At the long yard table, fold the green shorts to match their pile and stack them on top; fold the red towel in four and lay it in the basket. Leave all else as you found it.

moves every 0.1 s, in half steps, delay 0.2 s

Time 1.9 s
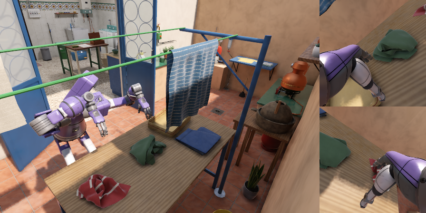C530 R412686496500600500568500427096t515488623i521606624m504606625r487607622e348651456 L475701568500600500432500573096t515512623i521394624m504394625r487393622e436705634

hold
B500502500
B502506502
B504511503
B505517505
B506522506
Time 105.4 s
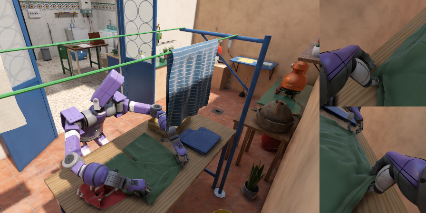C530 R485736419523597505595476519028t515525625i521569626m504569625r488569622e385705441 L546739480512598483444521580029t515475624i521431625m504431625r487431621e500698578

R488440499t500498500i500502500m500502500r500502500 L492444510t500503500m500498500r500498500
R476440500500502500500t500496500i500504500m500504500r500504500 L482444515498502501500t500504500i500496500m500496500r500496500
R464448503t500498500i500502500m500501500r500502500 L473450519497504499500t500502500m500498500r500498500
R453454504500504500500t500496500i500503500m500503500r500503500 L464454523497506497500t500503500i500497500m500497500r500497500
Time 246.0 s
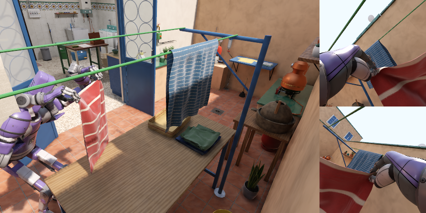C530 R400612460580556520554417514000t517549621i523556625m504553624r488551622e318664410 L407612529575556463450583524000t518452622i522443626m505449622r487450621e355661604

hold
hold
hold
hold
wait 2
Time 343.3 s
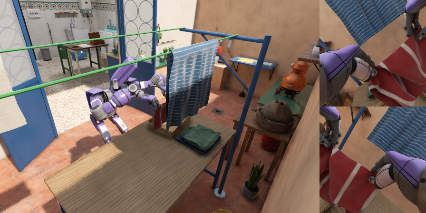C530 R502676555546587481580451467000t517547621i521562626m503559626r488553622e400675532 L526676590533587463443550565000t519451620i521438626m503443625r487448622e513679688

B492534500
B492532500
B493530500
B494528500
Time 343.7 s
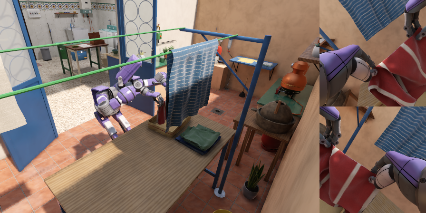C530 R510676571546587481580451467000t517547621i521562626m503559626r488553622e409675549 L535676605533587463442550565000t519451620i521438626m503443625r487448622e523679705

B494525500
B495522500
B495519500
B496515500
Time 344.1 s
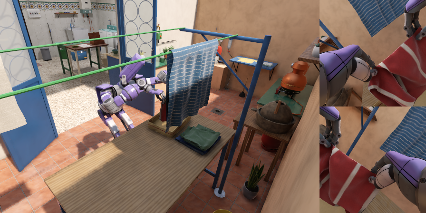C530 R516676581546587481580451467000t517547621i521562626m503559626r488553622e415675559 L540676615533587463442550565000t519451620i521438626m503443625r487448622e528679715

B497512500
B498508500
B499505500
hold
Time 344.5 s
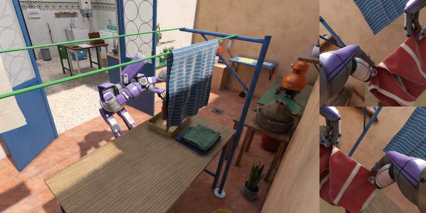C530 R518676586546587481580451467000t517547621i521562626m503559626r488553622e418675564 L543676621533587463442550565000t519451620i521438626m503443625r487448622e531679720

hold
hold
hold
hold
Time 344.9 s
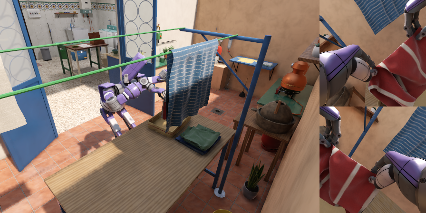C530 R518676586546587481580451467000t517547621i521562626m503559626r488553622e418675564 L543676621533587463442550565000t519451620i521438626m503443625r487448622e531679721

hold
hold
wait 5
R497500503 L497500503
R494502507 L494502507
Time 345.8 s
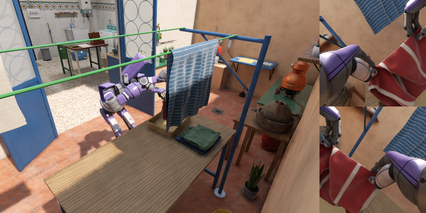C530 R518676586546587481580451467000t517547621i521562626m503559626r488553622e418675564 L543676621533587463442550565000t519451620i521438626m503443625r487448622e531679721

R488504512501500502500 L488504512501500502500
R482508519 L481508517
R478510523501500502500 L478512523503500503500
R474514525500500504500 L475516527
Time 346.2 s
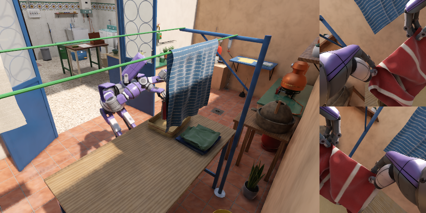C530 R517676588545587482581451467000t517547621i521562626m503559626r488553622e418675564 L541676623533587463442549565000t519451620i521438626m503443625r487448622e531679722

R474518525 L474518525503500503500
R478520523502500504500 L476520524503500503500
R479524521 L477522522503500503500
R478528519502500504500 L479526521503500503500
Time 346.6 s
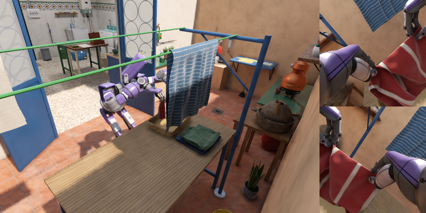C530 R511680593544588482582453467000t517547621i521562626m503559626r488553622e416676564 L536680628531588465441547566000t519451620i521438626m503443625r487448622e530680726

R479530516502500504500e492506497 L481530517
R482532515502500504500e492504497 L482532513503500503500
R484534514 L483534512
R487536510502500504500 L485536511502500504500
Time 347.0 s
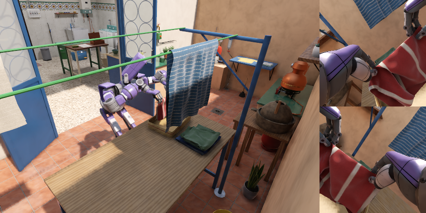C530 R506686597541589483583455466000t517547621i521562626m503559626r488553622e415678563 L531686632530589467440545567000t519451620i521438626m503443625r487448622e529682730

R488536508 L488536508
R491538504 L491536504503500501500
R496540502501500502500 L496540502503500501500
R502540499502500504500 L502540499
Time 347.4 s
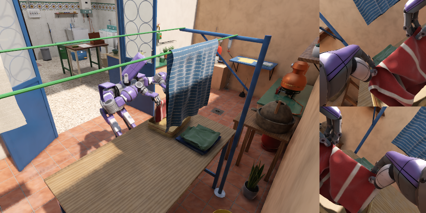C530 R503695599540590484583457466000t517547621i521562626m503559626r488553622e413682562 L528695634529590468440543567000t519451620i521438626m503443625r487448622e529685733

R507538497 L506540495503500501500e500508509
R510536493 L510536493
R515536489501500502500 L515536489501500502500
R517536488 L517536488502500504500
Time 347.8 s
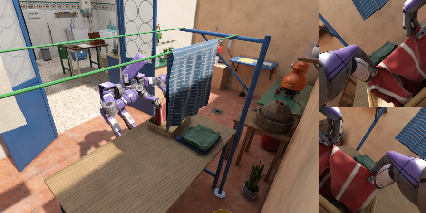C530 R504702599538591484584459465000t517547621i521562626m503559626r488553622e413685561 L529702634528591469439541568000t519451620i521438626m503443625r487448622e528687734

R520532486501498502500 L520532486
R523526483501500502500e502508499 L523526483503500501500
R527524481501500502500 L527524481
R527522481501500502500 L527522481501500502500
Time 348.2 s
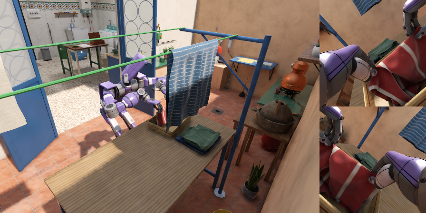C530 R509710596537592485585460465000t517547621i521562626m503559626r488553622e414690561 L533710631526592471439539568000t519451620i521438626m503443625r487448622e529691732

R527522481502500504500 L527524481501500502500
R527524481502500504500 L527524481503500503500
R527526481502500504500 L527524481
R527526481502500504500 L527526481503500503500
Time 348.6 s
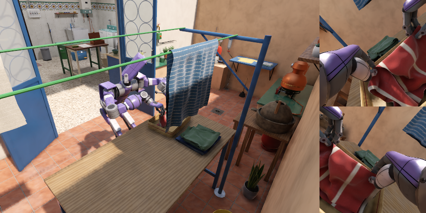C530 R514714592535593486586463465000t517547621i521562626m503559626r488553622e416692562 L538715627525593472438538569000t519451620i521438626m503443625r487448622e529693731

R525524482502500504500 L525526482503500503500
R525526482502500504500 L525526482503500503500
R525526482502500504500 L525526482503500503500e503502483
R525528482502500504500 L525528482503500503500
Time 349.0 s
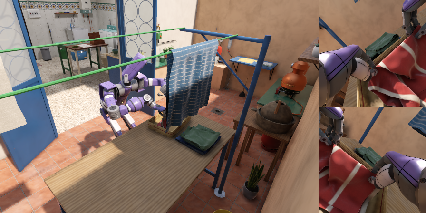C530 R519720588532594487587466465000t517547621i521562626m503559626r488553622e418694563 L544720623523594475437534570000t519451620i521438626m503443625r487448622e530695727

R525528482502500505500 L525526482503500503500
R525530482502502505500e517502508 L523530483504500505500
R524526485502502505500 L523528483504500505500
R521526484501500506500 L521526484504500505500
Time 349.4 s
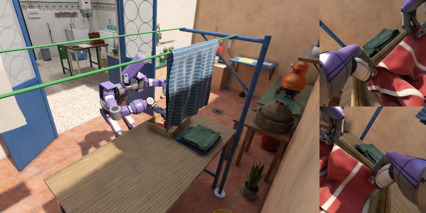C530 R525726584528595489588470464000t517547621i521562626m503559626r488553622e421697564 L549726619521595478436530571000t519451620i521438626m503443625r487448622e531696723

R520526486501500506500 L520526486504500505500
R517522488502500505500 L517524488503500503500
R512516492 L514516492503500503500
R506510495 L508508494
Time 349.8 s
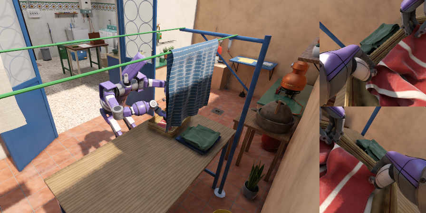C530 R529732581523597490590474464000t517547621i521562626m503559626r488553622e425697566 L554732616517597481435526572000t519451620i521438626m503443625r487448622e532698719

hold
L500502500
R500500500
hold
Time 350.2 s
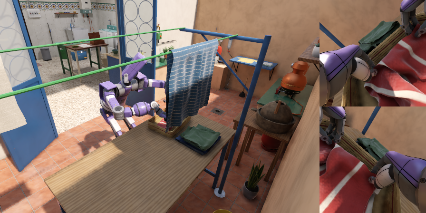C530 R530734580523597491590475464000t517547621i521562626m503559626r488553622e426698567 L555734615516597482435524572000t519451620i521438626m503443625r487448622e532698717

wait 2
R502502499501500502500 L502502499
R504504498 L504504498501500502500
R506508495501500502500 L506508495
R510512493502500504500 L508510494503500501500
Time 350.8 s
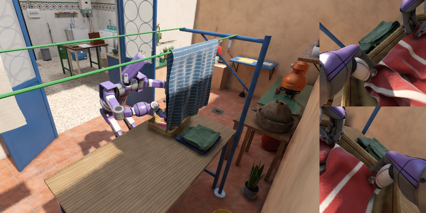C530 R531734580522597491590476464000t517547621i521562626m503559626r488553622e426698567 L555734615516597482435524572000t519451620i521438626m503443625r487448622e532699718

R512516492502500504500 L509516491503500503500
R511518491502500504500 L513516490503500503500
R511518491502500504500 L511516491503500503500
R510514493502500504500 L510514493503500503500
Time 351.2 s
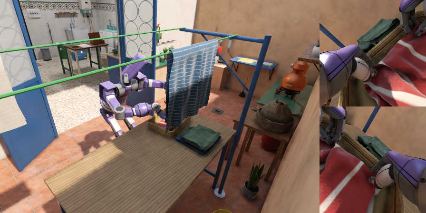C530 R533737579520598492591478464000t517547621i521562626m503559626r488553622e428699568 L557737614514598484435522573000t519451620i521438626m503443625r487448622e532699716

R509508496 L507510497
R505506496 L505506496
hold
hold
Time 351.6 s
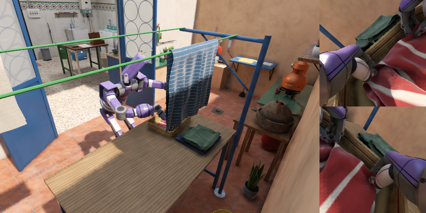C530 R535740578518598493591481463000t517547621i521562626m503559626r488553622e430700570 L559739612513598486435519573000t519451620i521438626m503443625r487448622e532700713

R500500500501500502500
hold
hold
hold
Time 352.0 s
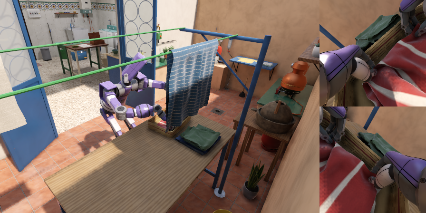C530 R534740577517598493591482463000t517547621i521562626m503559626r488553622e431700570 L559740612513598486435519573000t519451620i521438626m503443625r487448622e532700713

hold
R502500499
R501500497
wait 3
L500500500501500502500t501476486i498527489m502510495
Lt498490496i499517494m502505497r500497500
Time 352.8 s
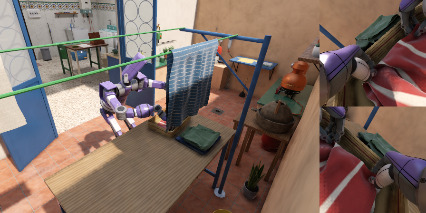C530 R535740577517598493591482463000t517547621i521562626m503559626r488553622e431700570 L559740612513598486435519573000t519451620i521438626m503443625r487448622e532700713

L502500499503500501500t496508503i499507498m501500500r500494500
Lt495514504i499503499m500498500r500493500
L502500499t494519504i499500499m500496500r500493500
L502500499501500502500i500499500m500497500r500497500
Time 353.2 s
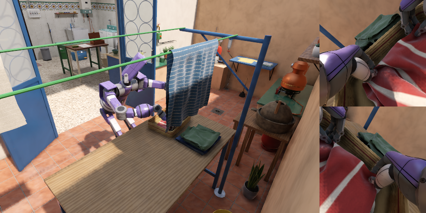C530 R535740577517598493591482463000t517547621i521562626m503559626r488553622e431700570 L559740612512598487434518573001t517458623i521442626m504442625r488443622e532700712

Lt499508501i500495500m500495500r500495500
L501500497503500501500t500501500i500498500m500498500r500498500
Lt501503500i500494500m500495500r500494500
L502500499501500502500
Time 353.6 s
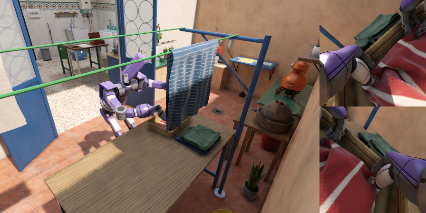C530 R535740577517598493591482463000t517547621i521562626m503559626r488553622e431700570 L559740612511599487434517573017t514470625i521439626m504438625r487438622e532700712

hold
hold
hold
hold
